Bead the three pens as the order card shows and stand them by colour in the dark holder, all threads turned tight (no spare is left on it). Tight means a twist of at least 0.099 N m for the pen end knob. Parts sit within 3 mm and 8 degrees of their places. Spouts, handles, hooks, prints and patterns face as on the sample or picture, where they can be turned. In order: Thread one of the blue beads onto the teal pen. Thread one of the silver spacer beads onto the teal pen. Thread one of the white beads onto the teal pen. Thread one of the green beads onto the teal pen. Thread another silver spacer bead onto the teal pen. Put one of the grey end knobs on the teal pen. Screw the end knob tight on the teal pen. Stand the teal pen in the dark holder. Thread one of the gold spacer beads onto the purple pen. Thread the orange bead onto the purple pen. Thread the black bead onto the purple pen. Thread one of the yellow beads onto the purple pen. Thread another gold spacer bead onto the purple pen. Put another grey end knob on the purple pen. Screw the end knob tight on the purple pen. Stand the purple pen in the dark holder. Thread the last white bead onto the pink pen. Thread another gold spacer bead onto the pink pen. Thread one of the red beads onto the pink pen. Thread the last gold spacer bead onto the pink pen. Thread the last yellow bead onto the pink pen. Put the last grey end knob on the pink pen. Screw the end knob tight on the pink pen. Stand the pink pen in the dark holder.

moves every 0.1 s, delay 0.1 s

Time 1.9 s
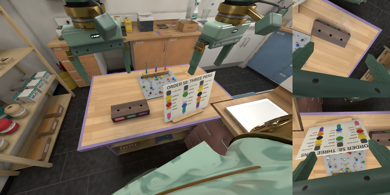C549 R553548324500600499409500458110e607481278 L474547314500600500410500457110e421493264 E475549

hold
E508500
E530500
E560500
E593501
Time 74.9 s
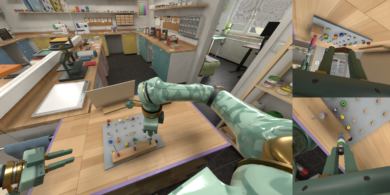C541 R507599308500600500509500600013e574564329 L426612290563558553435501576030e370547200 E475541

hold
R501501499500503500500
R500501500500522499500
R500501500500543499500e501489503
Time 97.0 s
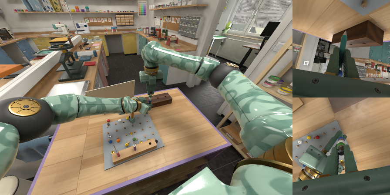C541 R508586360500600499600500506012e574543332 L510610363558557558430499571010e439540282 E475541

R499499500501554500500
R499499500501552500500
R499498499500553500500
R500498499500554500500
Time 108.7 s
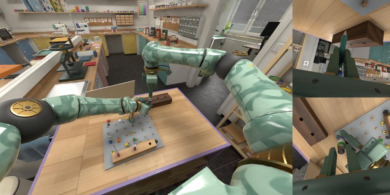C541 R508587361500600500515500401021e575534332 L510611363558557558430499571010e440541282 E475541

R500499499501447500500
R500499499500447500500
R500500500500447500500
R500500500500447500500
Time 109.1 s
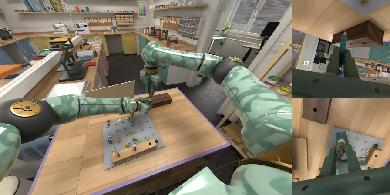C541 R508586361500600500582500442021e574539332 L510611363558557558430499571010e439541282 E475541

R500500499501447500500
R500500499501447500500
R501500499500447500500
R501500500500446500500
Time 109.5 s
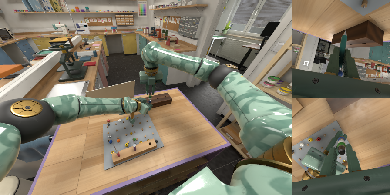C541 R508587361500600500598500518021e573545332 L510611363558557558430499571010e440541282 E475541

R500500500500447500500
R500499499500447500500
R500499499500447500500
R500500499500458500500
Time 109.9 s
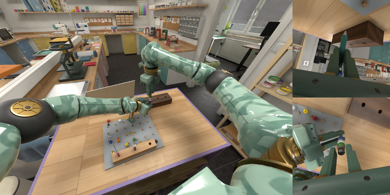C541 R508587361500600500555500583021e572550332 L510611363558557558430499571010e440541282 E475541

R500500499500480500500
R500500499500495500500
hold
R500499500500500500479
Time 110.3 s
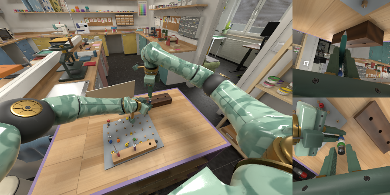C541 R508587361500600500520500598021e571553332 L510611363558557558430499571010e440541282 E475541

hold
hold
hold
R500499499501513500500
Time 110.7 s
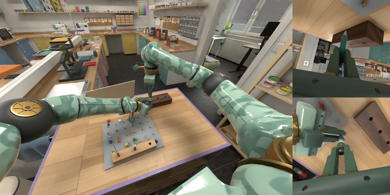C541 R508587361500600500519500598013e571553332 L510611363558557558430499571010e440541282 E475541

R500499499501534500500
R500499499500548500500
R500499500500552500500
R500499500500553500500
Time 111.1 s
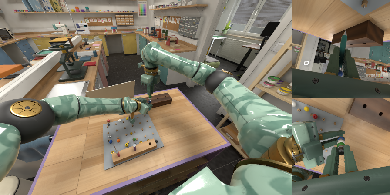C541 R508587361500600500566500575013e572549332 L510611363558557558430499571010e439541282 E475541

R500499499500554500500
R500499499501553500500
R500499499500554500500
R500499500500553500500
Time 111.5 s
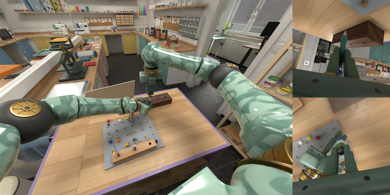C541 R508587361500600500600500505013e574543332 L510611363558557558430500571010e439542282 E475541

R499499500500554500500
R499498499500554500500
R499498499500553500500
R500499499500554500500
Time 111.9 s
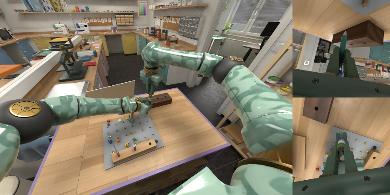C541 R508587361500600500573500432013e575538332 L509611363558557558430500571010e439542282 E475541

R500499499500555500500
R500499500500554500500
R499498500500554500500
R499498500500554501500
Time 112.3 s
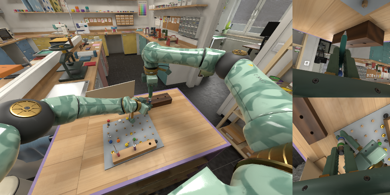C541 R508587361500600500502500400013e575533332 L510611363558557557430500571010e439542282 E475541

R500499500500554501500
R500499500500554500500
R500498500500555500500
R500498500500554500500
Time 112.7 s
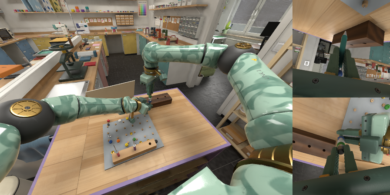C541 R508587361500600500429500429013e574527331 L510611363558557557430500571010e439542282 E475541

R500499499500554500500
R500499499500555500500
R499498499500554500500
R499498499500553500500
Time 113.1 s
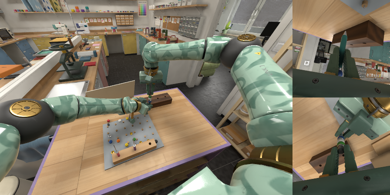C541 R508587361500600500400500502013e573522330 L510611363558557558430499571010e439542282 E475541

R499499499500554501500e495484496
R500499499500554501500
R500498499500553501500
R499498499500542500500
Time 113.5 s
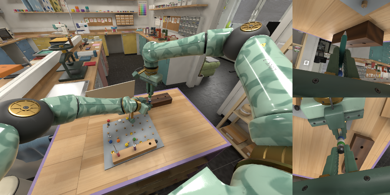C541 R508586361500600500432500573013e571515328 L509611363558557558430500571010e439541282 E475541

R499499500500521500500
hold
hold
hold
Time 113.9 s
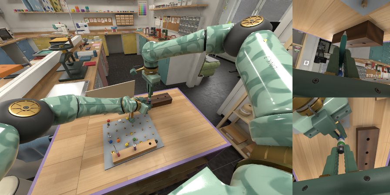C541 R508586360500600500455500589013e570512328 L509611363558557557430500571010e439541282 E475541

L501500499501499501520
hold
R500499500500500500500
R501499499500500500500 L500499500500500500500
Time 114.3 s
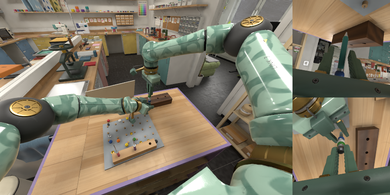C541 R508586361500600500455500589013e570512328 L510611363558557558429499571030e440541282 E475541

L496496497
L491491492
R501500502500497500500 L483485483
R504500507500492500500 L475481475
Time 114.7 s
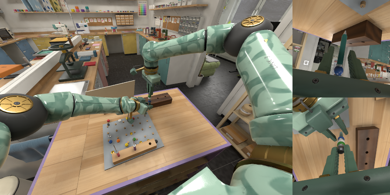C541 R508586361500600500455500589013e570512328 L507608360558557558429500571030e437538282 E475541

R507499513500484500500 L467483469
R510499520500476500500 L463490466500501500500
R513500525501471500500e506521506 L461497465500502500500e457487482
R515500526501469500500 L460503465e456494479
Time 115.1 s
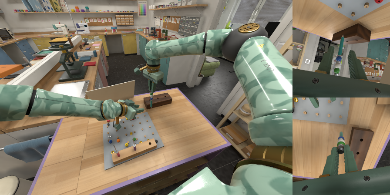C541 R512586368500600500432500573013e571516329 L492603347558557558430499571030e422526277 E475541

R515500527500469500500 L460505465500502500500e455499476
R515499527500469500500 L459506464e455503473
R514500526501469500500 L459506465500502500500e455507469
R514500527501468500500 L459506465500502500500e456510465
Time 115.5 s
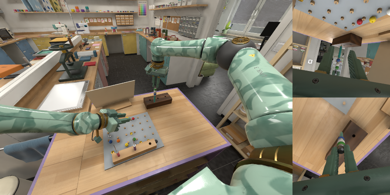C541 R518586380500600499406500535013e572524331 L475605332559557557431499572030e404524267 E475541

R514500526501468499500 L459506465499502500500e457512460
R513500524501470499500 L460506465499502500500e460514456
R512500521501475500500 L459506465500502500500e461519450
R508499515500482500500 L459506465500502500500
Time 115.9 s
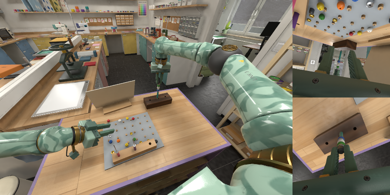C541 R524587391500600500401500490013e567529333 L457607317560557555433499574030e386529251 E475541

R505499509500488500500 L459506465500502500500
R502498504501494500500 L459505466500502500500e475530433
R501500501501498500500 L459506465e482531431
L459507466500501500500e491524439
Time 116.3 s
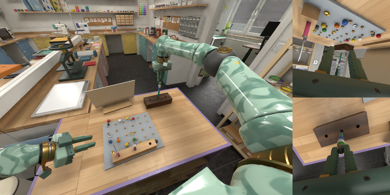C541 R526586395500600500403500475013e564531333 L440609303562557554434499576030e372539225 E475541

L467505472500502500500
L477503481
L487502489
R501499500
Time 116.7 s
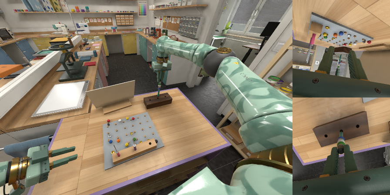C541 R525586395500600500403500475013e564531333 L427612292562557553436499577030e370546204 E475541

L499500499
hold
hold
R499504502498500499500
R499508503496500499500
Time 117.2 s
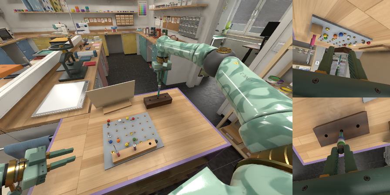C541 R526586395500600500403500475013e564531333 L426612291563557553436500577030e370546202 E475541

R498511502497499500500
R499511501
R500511500500500500500
R501512499
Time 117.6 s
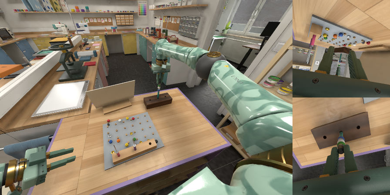C541 R525591396500600496403499474013e559534334 L426612291563557553436500577030e370546202 E475541

R500516499
R500518500
R501515500
R501509499
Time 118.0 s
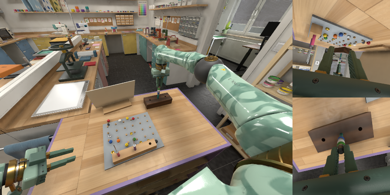C541 R525598396500600496403499474013e558538334 L426612291563557553436500577030e370546202 E475541

R500504499
hold
hold
R501503500499500500512
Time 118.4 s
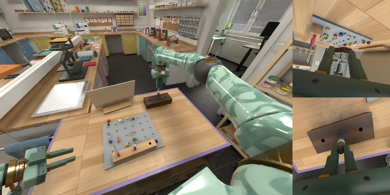C541 R525599396501600497403500474013e558539334 L426612292563557553436499577030e370546202 E475541

hold
hold
hold
R500496499
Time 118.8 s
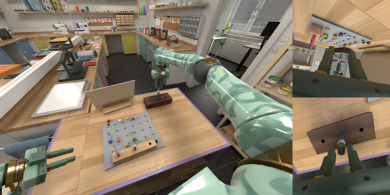C541 R525600396501600496403499474025e558540334 L426612291563557553436500577030e370546202 E475541

R500488499
R499479498
R494471491501496500500
R488470481502492500500
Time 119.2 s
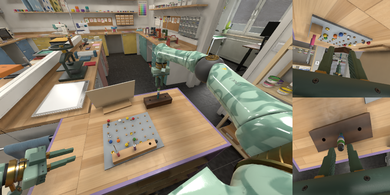C541 R524594395501600496404499473025e559537334 L426612291563557553436500577030e370546202 E475541

R480480469503487501500e526482496
R474495459503482502500e524490497
R472508455502480502500e519497497
R471516455503479502500
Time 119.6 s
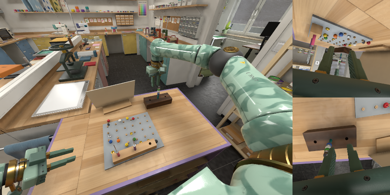C541 R515588381499600501412500453025e569531333 L426612292563557553436500577030e370546202 E475541

R472522457503479502500
R472526457502480503500
R473529458502480503500
R473530459502480503500
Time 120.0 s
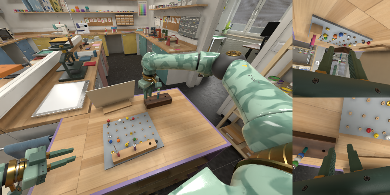C541 R503598363496600504430500429025e572533332 L426612291563557553436500577030e370546202 E475541

R473529459502480503500
R474528459502481503500
R474528458501480504500
R474528459501481504500
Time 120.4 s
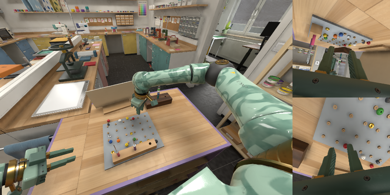C541 R492611345490599506454500411025e569541333 L426612291563557553436500577030e370546202 E475541

R475527461501481504500
R478525465501483503500
R484521475501488502500
R491516486500494502500
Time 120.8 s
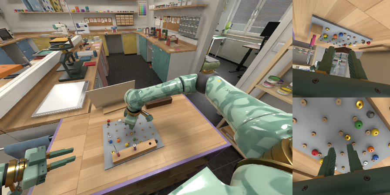C541 R482622329484599503479500402025e561550334 L426612291562557553436500577030e370546202 E475541

R497511494
R500506498
R501502500500500500500
R500500500
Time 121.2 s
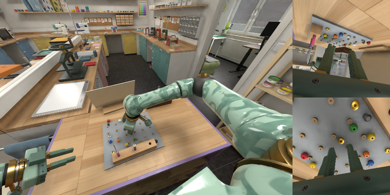C541 R480627326483598503482500402025e559554333 L426612291563557553436500577030e370546202 E475541

hold
hold
R500507499
R499514498
R500517499
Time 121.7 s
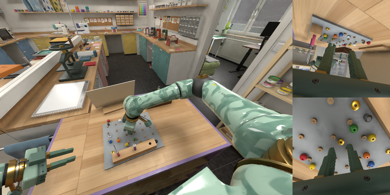C541 R480629326483598503482499402025e559555333 L426612292563557553436500577030e370546202 E475541

R500515500
R500511499
R500505499
hold
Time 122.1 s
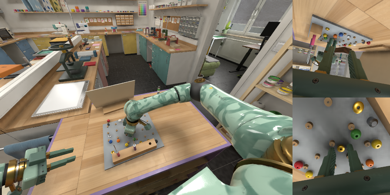C541 R480635326483598503482500402025e558559332 L426612291563557553436500577030e370546202 E475541

R500500500500500500475
hold
hold
hold
R501498500
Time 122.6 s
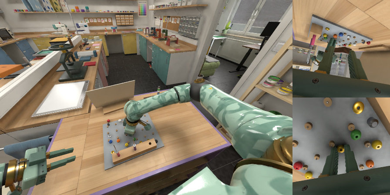C541 R480635326483598503482499402015e558559332 L426612291563557553436500577030e370546202 E475541

R501489499500499500500
R501479496500497500500
R503468489500490500500
R505459482500484500500
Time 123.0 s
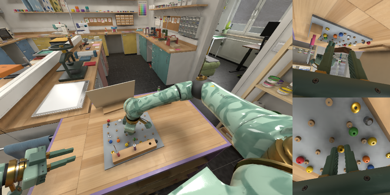C541 R480629325482598502486500401015e559556333 L426612291563557553436500577030e370546202 E475541

R507454477500480500500
R508450475500478500500
R508450475500477499500
R508451474500477499500
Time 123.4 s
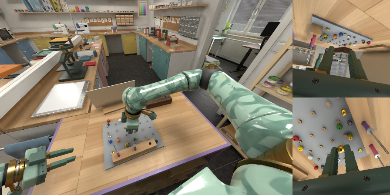C541 R483609316482598498516501401015e562545334 L426612292563557553436500577030e370546202 E475541

R509457471499478500500
R510468470499480500500
R508483476500485499500
R505495483500491499500
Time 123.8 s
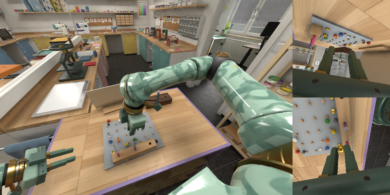C541 R487593304484598493545501411015e564535334 L426612292563557553436500577030e370546202 E475541

R502501491
R501503497499499500500
hold
hold
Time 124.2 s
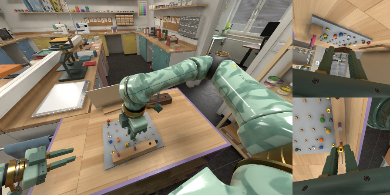C541 R488593301485598491550500413015e563534334 L426612291563557553436500577030e370546202 E475541

R500500499
hold
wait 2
R501504500
R502509501
